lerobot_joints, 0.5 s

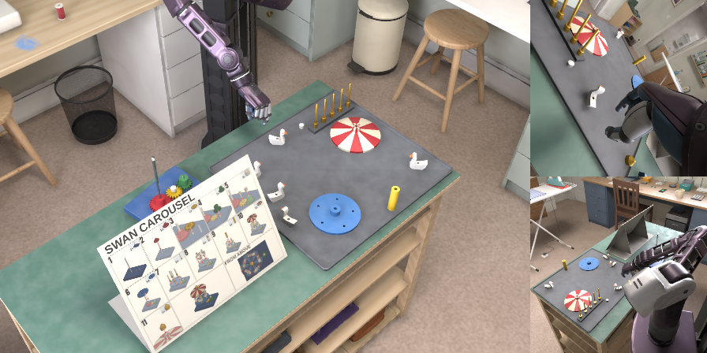R joints 55 133 -94 127 -119 17 -157, 208 -493 902, -2 -18 -98, 99 -12 0, 19, tips 12 18 104, 13 61 105, 5 37 62, -8 34 55, -18 33 50. Torso joints 622. Base. Camera 770 -1786 2197, -26 62 -74, 92 39 0
{"j1.pos": 54.7, "j2.pos": 133.0, "j3.pos": -93.8, "j4.pos": 127.5, "j5.pos": -118.6, "j6.pos": 16.6, "j7.pos": -157.3, "grip.pos": 23, "thumb_x.pos": 12.2, "thumb_y.pos": 17.7, "thumb_z.pos": 104.0, "index_x.pos": 12.7, "index_y.pos": 61.1, "index_z.pos": 105.4, "middle_x.pos": 4.8, "middle_y.pos": 36.9, "middle_z.pos": 61.9, "ring_x.pos": -8.1, "ring_y.pos": 33.8, "ring_z.pos": 55.2, "little_x.pos": -17.6, "little_y.pos": 32.6, "little_z.pos": 49.9, "t1.pos": 622.0, "forward.pos": 0.0, "left.pos": 0.0, "turn_left.pos": 0.0}

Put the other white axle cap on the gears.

{"j1.pos": 48.9, "j2.pos": 123.6, "j3.pos": -87.1, "j4.pos": 134.5, "j5.pos": -133.8, "j6.pos": 17.2, "j7.pos": -154.1, "grip.pos": 23, "thumb_x.pos": 12.1, "thumb_y.pos": 17.8, "thumb_z.pos": 104.0, "index_x.pos": 12.2, "index_y.pos": 60.4, "index_z.pos": 105.3, "middle_x.pos": 4.8, "middle_y.pos": 36.9, "middle_z.pos": 62.0, "ring_x.pos": -8.1, "ring_y.pos": 33.8, "ring_z.pos": 55.2, "little_x.pos": -17.5, "little_y.pos": 32.6, "little_z.pos": 50.0, "t1.pos": 621.5, "forward.pos": -0.1, "left.pos": 0.0, "turn_left.pos": 0.0}
